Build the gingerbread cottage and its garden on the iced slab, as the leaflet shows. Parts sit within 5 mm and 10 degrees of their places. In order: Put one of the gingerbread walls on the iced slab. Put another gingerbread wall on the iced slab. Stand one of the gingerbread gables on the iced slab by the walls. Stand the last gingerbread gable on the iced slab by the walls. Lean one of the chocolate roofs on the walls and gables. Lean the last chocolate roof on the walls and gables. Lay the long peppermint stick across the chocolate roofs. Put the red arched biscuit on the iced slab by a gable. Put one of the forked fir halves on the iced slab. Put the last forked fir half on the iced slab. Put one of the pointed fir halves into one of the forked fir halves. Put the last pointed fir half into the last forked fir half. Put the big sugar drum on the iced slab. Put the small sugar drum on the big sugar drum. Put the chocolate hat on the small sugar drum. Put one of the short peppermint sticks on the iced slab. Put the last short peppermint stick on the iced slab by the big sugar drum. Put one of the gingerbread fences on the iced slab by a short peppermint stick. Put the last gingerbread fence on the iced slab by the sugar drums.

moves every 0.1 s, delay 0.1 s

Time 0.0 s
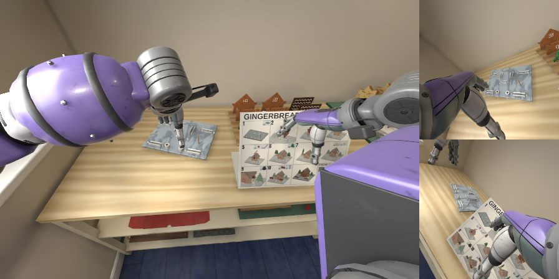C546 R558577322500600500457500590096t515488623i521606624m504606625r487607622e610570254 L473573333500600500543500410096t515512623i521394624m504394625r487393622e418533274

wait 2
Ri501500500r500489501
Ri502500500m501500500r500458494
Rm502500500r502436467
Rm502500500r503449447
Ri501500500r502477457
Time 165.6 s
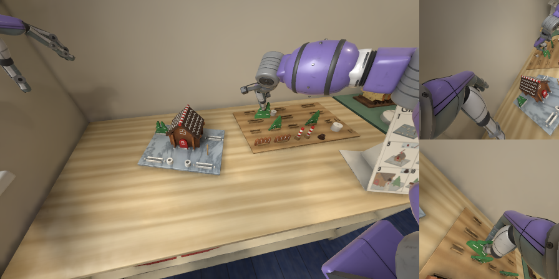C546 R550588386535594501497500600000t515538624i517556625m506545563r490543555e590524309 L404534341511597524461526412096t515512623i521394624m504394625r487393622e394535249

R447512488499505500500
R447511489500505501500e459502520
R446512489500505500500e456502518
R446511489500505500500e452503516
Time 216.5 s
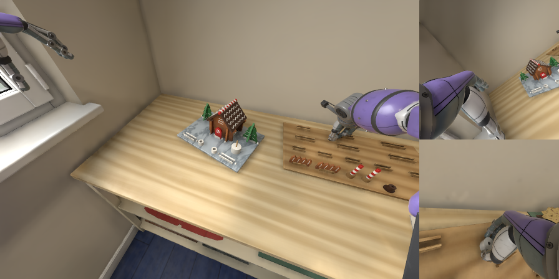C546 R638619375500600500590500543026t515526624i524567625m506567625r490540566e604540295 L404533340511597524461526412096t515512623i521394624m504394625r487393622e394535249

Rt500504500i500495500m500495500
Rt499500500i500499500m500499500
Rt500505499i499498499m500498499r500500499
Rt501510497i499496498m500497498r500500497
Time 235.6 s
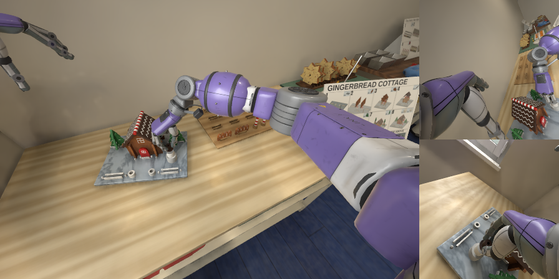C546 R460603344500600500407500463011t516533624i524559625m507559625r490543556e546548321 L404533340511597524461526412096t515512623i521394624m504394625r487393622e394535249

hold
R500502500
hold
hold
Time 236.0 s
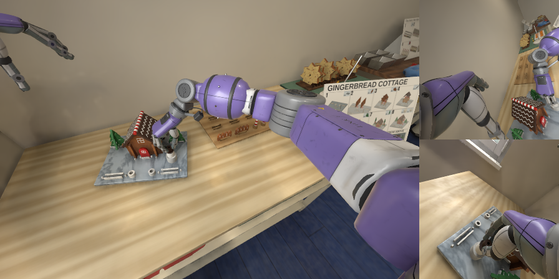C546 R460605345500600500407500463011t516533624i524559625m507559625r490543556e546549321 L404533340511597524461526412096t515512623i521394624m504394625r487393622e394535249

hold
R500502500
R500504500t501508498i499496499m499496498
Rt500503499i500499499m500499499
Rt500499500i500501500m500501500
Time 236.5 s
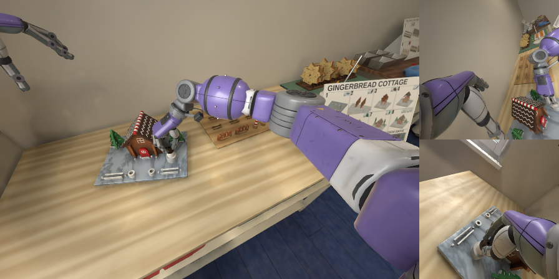C546 R460605345500600500407500463011t516533624i524559625m506559625r490543556e545550321 L404533340511597524461526412096t515512623i521394624m504394625r487393622e394535249

Rt500499500i500501500
Rt500498500i500502500m500502500
Rt500498500i500502500m500503500
Rt500494500i500507500m500507500r500499501
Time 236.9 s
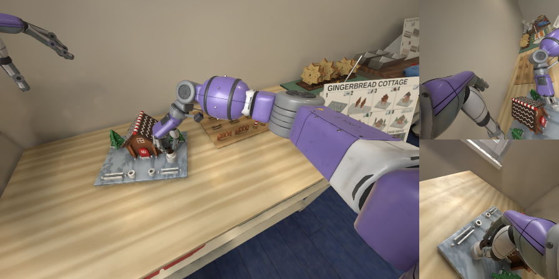C546 R460606345500600500407500463015t515531624i525561626m506561625r490543556e545550321 L404533340511597524461526412096t515512623i521394624m504394625r487393622e394535249

Rt500493500i499509500m500508500r500499505
Rt500495500r500499505
Rr500499505
Ri500501500r500499505
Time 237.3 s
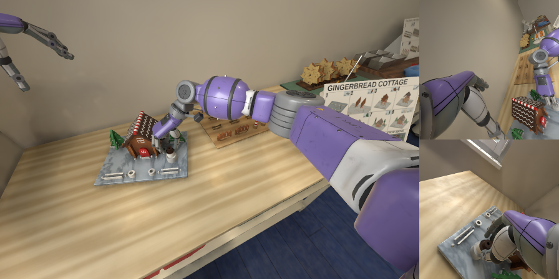C546 R460606345500600500407500463029t515524624i524569625m506569625r490542560e545550321 L404533340511597524461526412096t515512623i521394624m504394625r487393622e394535249

Rr500499504
R500499500t500501500r500499503
R500490500t500505499i500498499m500498499
R503481502500501500500t500501500i500498500m500499500
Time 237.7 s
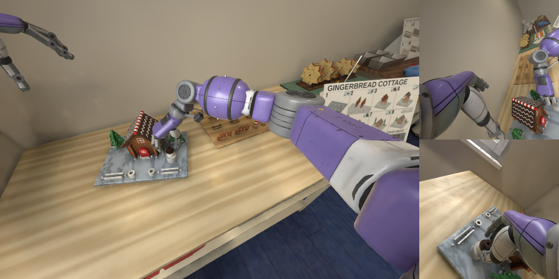C546 R460606345500600500407500463031t515524624i524570625m506570625r490541565e545550321 L404533340511597524461526412096t515512623i521394624m504394625r487393622e394535249

R518480510500507500500t500503500i500498500m500498500
R535486518500513500500t500506499i500497500m500497500r500500498
R546493524500517500500t500499500i500500501m500500501r500500501e543492496
R549499525500518500500i500501500m500501500r500500501e542491494
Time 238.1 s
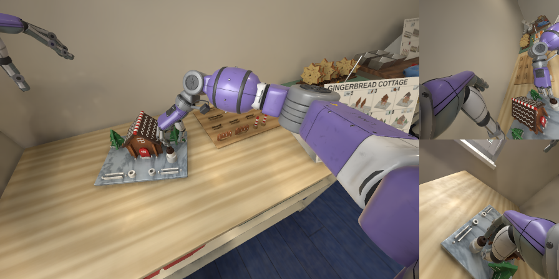C546 R468598348500600500404500472024t515528624i524568625m506567625r490540565e554547321 L404533340511597524461526412096t515512623i521394624m504394625r487393622e394535249

R549500526500519500500
R549500526500519500500
R549500526500519500500
R549500526500518500500
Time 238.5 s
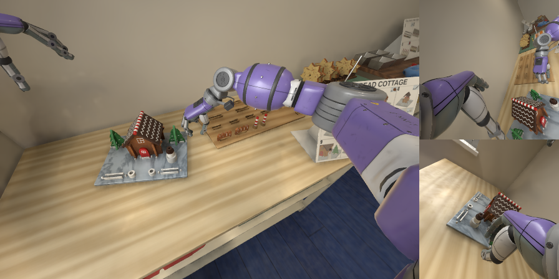C546 R488598359500600500400500499027t515526624i524568625m506568625r490540566e570544318 L404533341511597524461526412096t515512623i521394624m504394625r487393622e394535249

R548500526500518500500
R548500526500518500500
R549501526500519500500e522493489
R548500525500518500500e518492491
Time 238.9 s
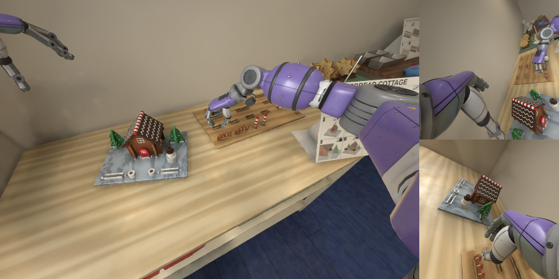C546 R509598371500600500403500526028t515526624i524568625m506568625r490540566e582543313 L404533341511597524461526412096t515512623i521394624m504394625r487393622e394535249

R548500525500518500500
R548500525500518500500
R549500526500519499500
R547500526500518499500
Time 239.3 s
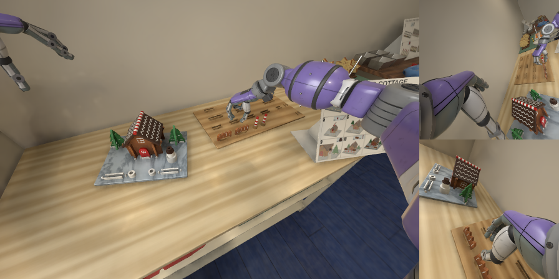C546 R527598380499600500412499548028t515526624i524568625m506568625r490540566e589541309 L404533341511597524461526412096t515512623i521394624m504394625r487393622e394535249

R547501525500518500500
R544501523500517500500
R532504516500512499500
R520507511501508499500e499498501
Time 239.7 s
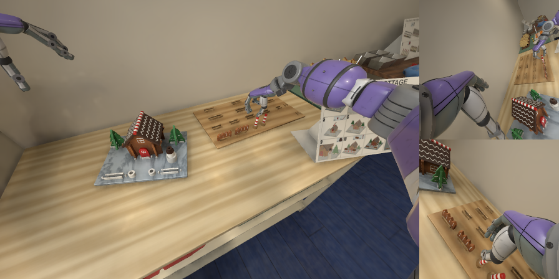C546 R549598392499600499430500571028t515526624i524568625m506568625r490540566e591541307 L404533341511597524461526412096t515512623i521394624m504394625r487393622e394535249

R509505505
R503501502
R500500500500500500500
hold
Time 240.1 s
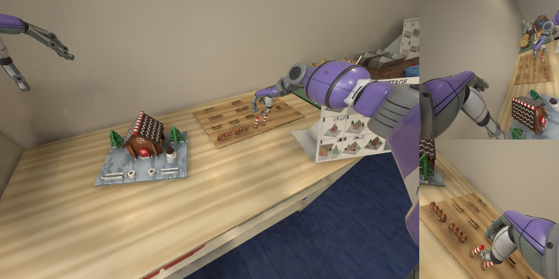C546 R554600395500600500435500576028t515526624i524568625m506568625r490540566e591540308 L404533341511597524461526412096t515512623i521394624m504394625r487393622e394535249

hold
hold
hold
R499500500
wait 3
R500510500
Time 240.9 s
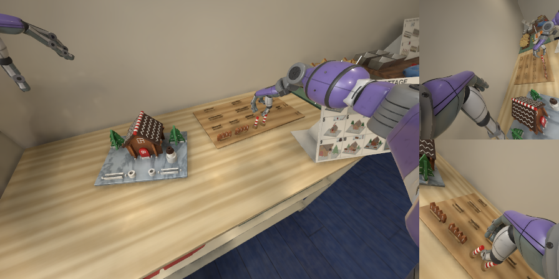C546 R554600395500600500435500576028t515526624i524568625m506568625r490540566e591540308 L404533341511597524461526412096t515512623i521394624m504394625r487393622e394535249

R499521500500501500500
R499529500
R500530500t500502500i500498500m500498500
R500526500i500499500m500499500
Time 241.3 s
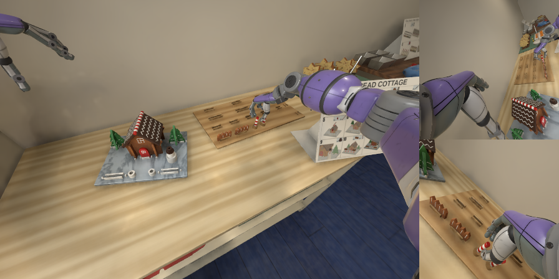C546 R554607395500600500436500577028t515526624i524568625m506568625r490540566e589543308 L404533341511597524461526412096t515512623i521394624m504394625r487393622e394535249

R500520500t500506499i500497499m500497499r500500498
R500511499t500499500i500501500m500501500r499500500
Rt500503500i500498500m500499500r500500499
Rt500499501i500500501r500500501
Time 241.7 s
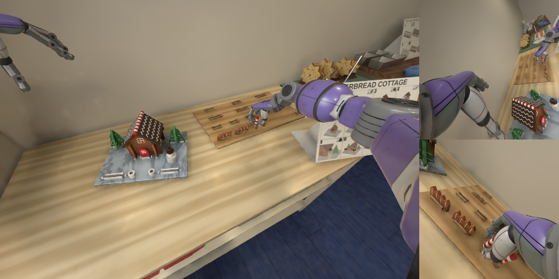C546 R554616395500600500436500577023t515529624i524567625m506567625r490540565e587547309 L404533341511597524461526412096t515512623i521394624m504394625r487393622e394535249

Rt500501500m500499500
Rt500505499i500497500m500497500r500500499
Rt500504500i500495500m500496501r500500501
Ri500494500
Rt500501501i500495500m500496500r500500501
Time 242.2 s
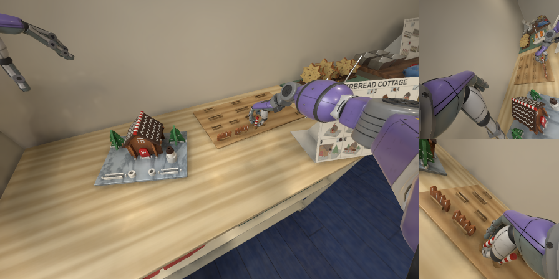C546 R554616395500600500436500577016t515532624i524564625m506564625r490540565e587547309 L404533341511597524461526412096t515512623i521394624m504394625r487393622e394535249

Rt500503501i500494500m500494500
Rt500504500i500494500
Rt500505500i500494500m500495500
Rt500506500i500494500m500494500
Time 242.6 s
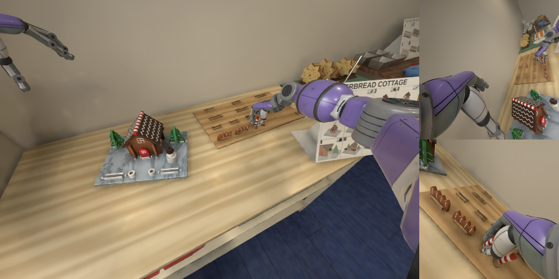C546 R554616395500600500436500577008t515535625i524557626m506558626r490540566e587547309 L404533341511597524461526412096t515512623i521394624m504394625r487393622e394535249

Rt500502499i500498499m500498499
Rt500507497i499497498m500497498r500500499
Rt501511496i498496498m499496497r500500497
R500499500t501513495i498496498m499495497
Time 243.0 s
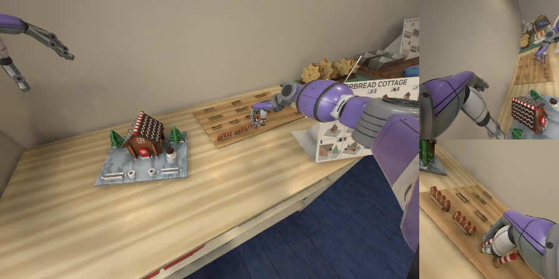C546 R554616395500600500436500577004t515535625i524554625m506556626r490540566e587547309 L404533341511597524461526412096t515512623i521394624m504394625r487393622e394535249

R500490500t501512496i499495498m500494497r500500497
R498480499i499494498r500500497
R489472495500499500500
R477469488500497500500r500500497
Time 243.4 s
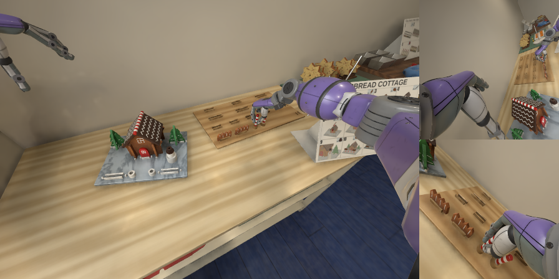C546 R554612395500600500436500577002t516538624i524554625m507557625r490540562e588546308 L404533341511597524461526412096t515512623i521394624m504394625r487393622e394535249

R466473482500496500500
R459482477499495500500r500501497e505489499
R454488475499495500500e501491501
R452490475500495500500
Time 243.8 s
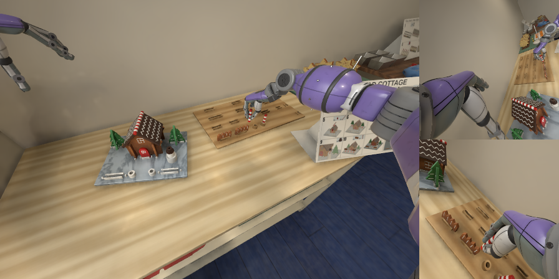C546 R543602389500600501433500574002t516537624i524554626m507557625r490540560e592540307 L404533341511597524461526412096t515512623i521394624m504394625r487393622e394535249

R453493475500495500500r500501498
R452494474499495501500
R452494475499495501500
R453494475500495500500r500501499
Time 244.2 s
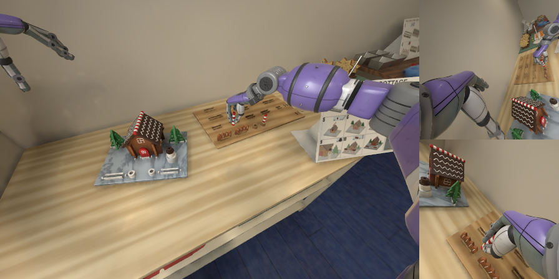C546 R523598378500600500428500569002t516537624i524554626m507557625r490542557e590539308 L404533341511597524461526412096t515512623i521394624m504394625r487393622e394535249

R453494475500495500500e484499511
R452494474500495500500e481498512
R452494474500495500500
R452493474500494501500
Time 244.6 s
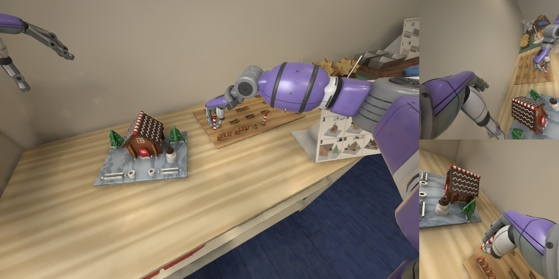C546 R503595367500600500423500564002t516537624i524554626m507557625r490543556e583539313 L404533341511597524461526412096t515512623i521394624m504394625r487393622e394535249

R453494475500495500500
R453494475500495500500
R453494475500495500500e469500512
R453494475500495500500e465497512
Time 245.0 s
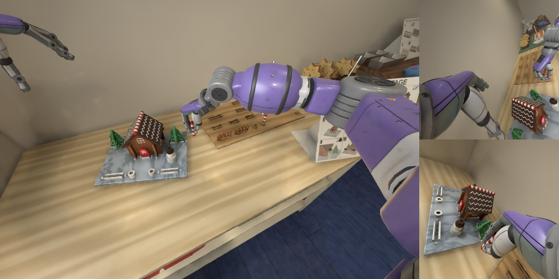C546 R480593355500600500418500557002t516537624i524554626m507557625r490543556e572541318 L404533341511597524461526412096t515512623i521394624m504394625r487393622e394535249

R453494475500495500500
R452493474500495501500
R452494474500495501500
R452496474500495500500
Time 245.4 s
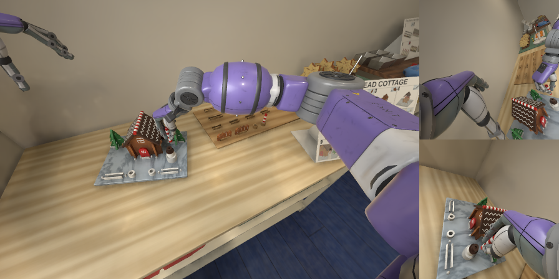C546 R463590345500600500414500551002t516537624i524554626m507557625r490543556e556541322 L404533340511597524461526412096t515512623i521394624m504394625r487393622e394535249

R452499474500495500500e455500501
R454504476500495500500e457501498
R456512477500495501500e459507495
R460523478500496501500e462512493
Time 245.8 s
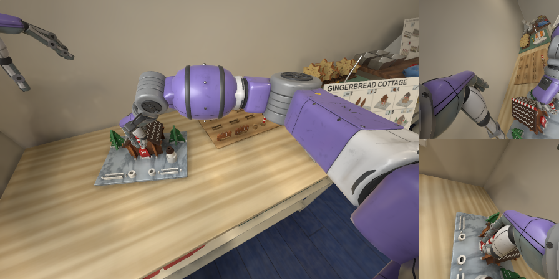C546 R443589334500600500411500545002t516537624i524554626m507557625r490543556e538541323 L404533341511597524461526412096t515512623i521394624m504394625r487393622e394535249

R471533484500497500500
R482539490501498500500
R492535495
R498525499
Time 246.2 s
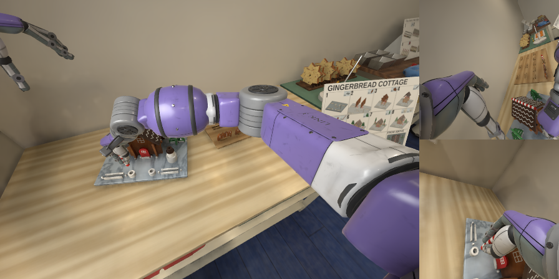C546 R427602326501600500408501540002t516537624i524554626m507557625r490543556e525548319 L404533340511597524461526412096t515512623i521394624m504394625r487393622e394535249

R501513500
hold
R500500500
hold
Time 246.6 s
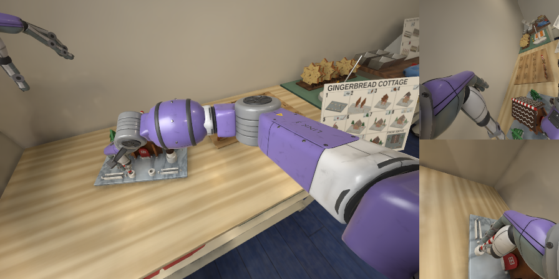C546 R427609326500600500408500540002t516537624i524554626m507557625r490543556e524552318 L404533340511597524461526412096t515512623i521394624m504394625r487393622e394535249

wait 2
R501500500498500501500
R502501501497500502500t500510497
R502503501498500502500
R501505501498500501500
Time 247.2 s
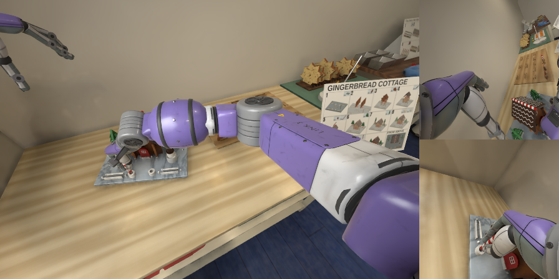C546 R427609326498600498408499540003t516537624i524554626m507556625r490543556e525552318 L404533340511597524461526412096t515512623i521394624m504394625r487393622e394535249

R501507500
R500507500
R500505500
hold
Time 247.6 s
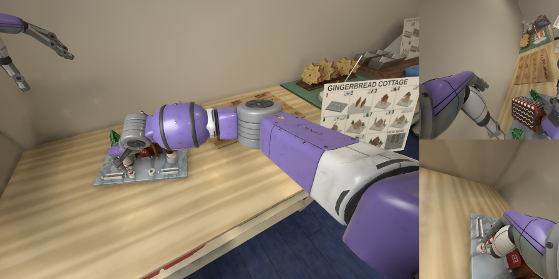C546 R427612326498600497408499540003t515537624i524553625m507556625r490543556e526554317 L404533340511597524461526412096t515512623i521394624m504394625r487393622e394535249

hold
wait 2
R500503500
R500506500
R500508500
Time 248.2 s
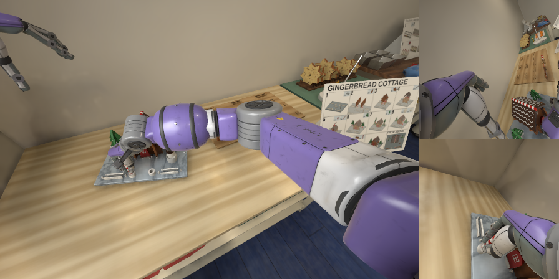C546 R427613326498600496408499540003t515537624i524553625m507556625r490543556e525554317 L404533340511597524461526412096t515512623i521394624m504394625r487393622e394535249

R500506500t501508498i499496499m499495498
Rt500503499i500499499m500498499
Rt500499500i500501500m500501500
R500500500t500499500m500502500
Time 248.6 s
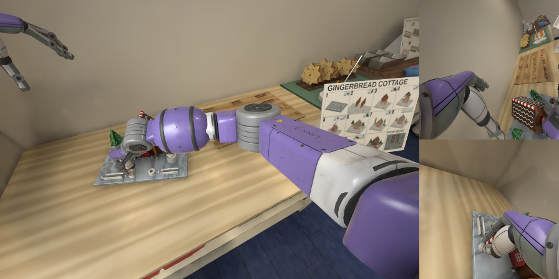C546 R427615326498600497408499540004t515536624i524554625m507557625r490543556e525556317 L404533340511597524461526412096t515512623i521394624m504394625r487393622e394535249

Rt500498500i500502500m500502500
Rt500498500i500503500m500502500
Rt500495500i500508500m500506500r500499502
Rt500493500i500510500m500507500r500499505
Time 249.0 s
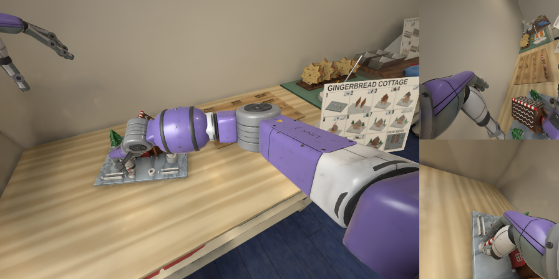C546 R427615326498600497408499540009t515534624i524557625m507559625r490543556e525556317 L404533340511597524461526412096t515512623i521394624m504394625r487393622e394535249

Rt500495500r500499505
Rr500499506
Rt500499500r500499505
Rr500499504
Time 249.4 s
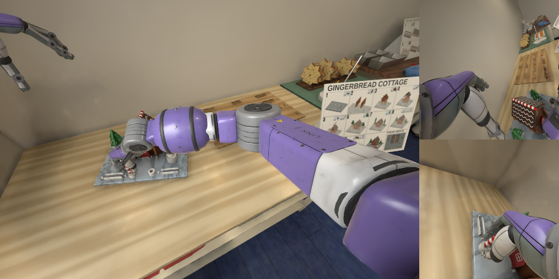C546 R427615326498600497408499540022t515528624i524565625m507566625r490541561e525556317 L404533340511597524461526412096t515512623i521394624m504394625r487393622e394535249

R500498500r500499503
R500490500
R500480500e502489504
R500471500e502483506
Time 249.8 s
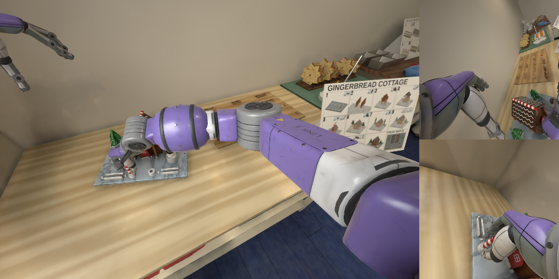C546 R427612325498600497408499540023t515528624i524566625m507566625r490540566e525555317 L404533340511597524461526412096t515512623i521394624m504394625r487393622e394535249

R502466501t500497500i500502500m500502500e504480507
R509462505500502500500e511479508
R519460510500504500500t500498500
R532469517500506500500
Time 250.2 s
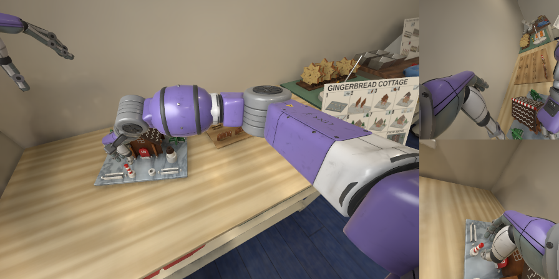C546 R429599326497600497409499541026t515526624i524567625m507567625r490540566e528547320 L404533340511597524461526412096t515512623i521394624m504394625r487393622e394535249

R542481523500508500500
R546492525499509499500
R547496525500510499500e541494501
R547501525500510499500e540494499
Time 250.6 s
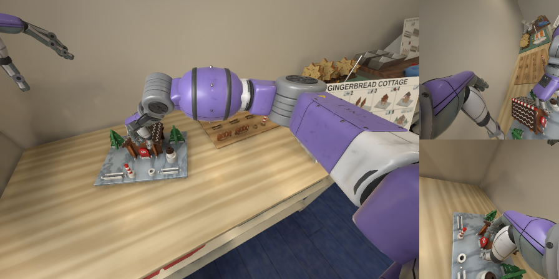C546 R447589337497600497415499552027t515525624i524568625m507568625r490540566e543543323 L404533340511597524461526412096t515512623i521394624m504394625r487393622e394535249

R548503526500510499500
R548504526500510499500
R547503525500510499500
R547504525500509499500
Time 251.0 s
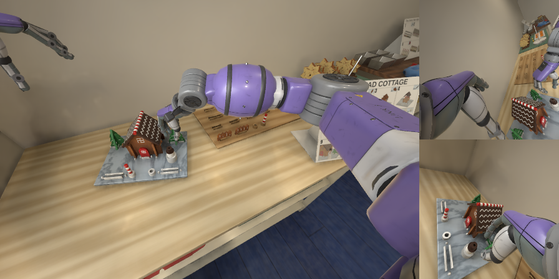C546 R468590348497600498423499564027t515525624i524568625m507568625r490540566e560541321 L404533340511597524461526412096t515512623i521394624m504394625r487393622e394535249

R547504525500509499500e532495490
R548504526500510500500e533494488
R548503526500510500500
R548504525500510499500
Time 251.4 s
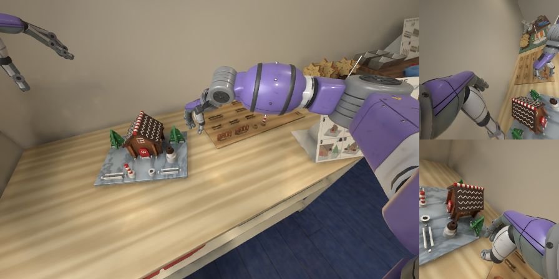C546 R485592357498600499432499573027t515525624i524568625m507568625r490540566e575540317 L404533341511597524461526412096t515512623i521394624m504394625r487393622e394535249

R547504525500510499500
R547503525500510499500
R548503526500510499500
R547504525500509500500e517495489
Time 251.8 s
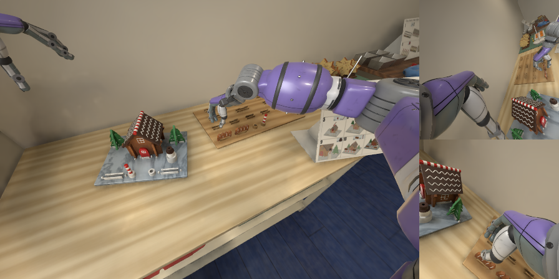C546 R508594369498600499445500583027t515525624i524568625m507568625r490540566e586539311 L404533341511597524461526412096t515512623i521394624m504394625r487393622e394535249

R548504526501509500500e515494490
R548503526501510499500
R547504525500510499500
R547504525500510499500
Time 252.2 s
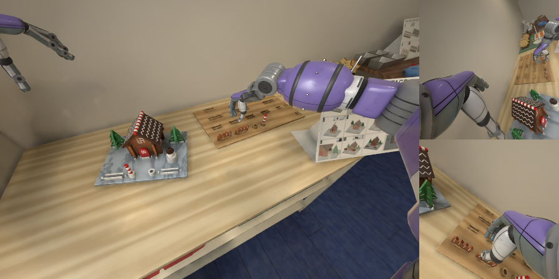C546 R526595379499600499455500589027t515525624i524568625m507568625r490540566e592538307 L404533341511597524461526412096t515512623i521394624m504394625r487393622e394535249

R547504525500510499500
R547504525501510500500
R547503525501510500500
R546503524501509499500
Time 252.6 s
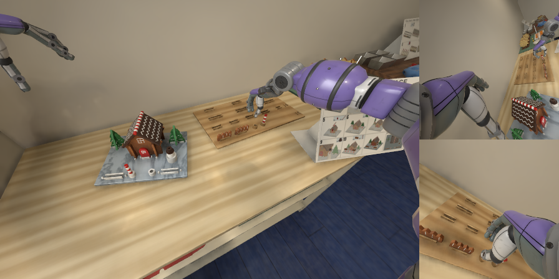C546 R549597391499600499471500596027t515525624i524568625m507568625r490540566e595538305 L404533341511597524461526412096t515512623i521394624m504394625r487393622e394535249

R541504522500508499500
R531507517500507499500e494500505
R519508511
R509505505501502500500
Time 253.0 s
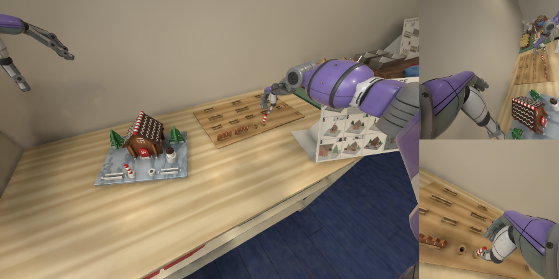C546 R564599399500600499481501598027t515525624i524568625m507568625r490540566e593539306 L404533341511597524461526412096t515512623i521394624m504394625r487393622e394535249

hold
hold
hold
hold
R500510500500500499500
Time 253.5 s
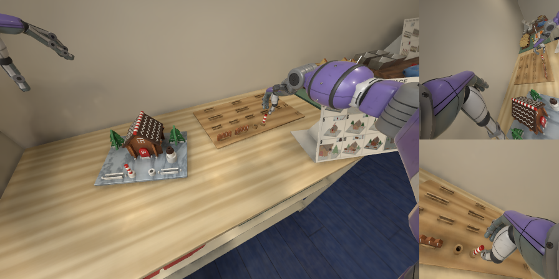C546 R565600400499600500482500598027t515525624i524568625m507568625r490540566e593539307 L404533341511597524461526412096t515512623i521394624m504394625r487393622e394535249

R499521500
R499529500
R500531500t500503500i499498500m500498500
R500527500t500505499m500498499r500500499
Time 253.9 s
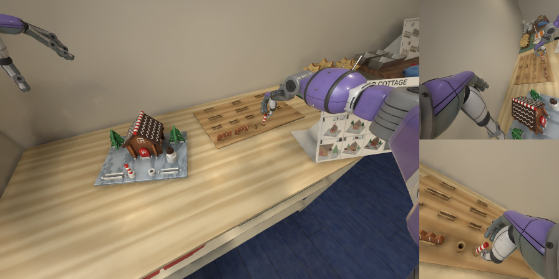C546 R565607400500600500482500598027t515525624i524568625m507568625r490540566e591542307 L404533341511597524461526412096t515512623i521394624m504394625r487393622e394535249

R500518500t500502500i500498500m500498500r500501500
R499510500t500504499i500498499m500498499
Rt500499500i500499500m500499500
hold
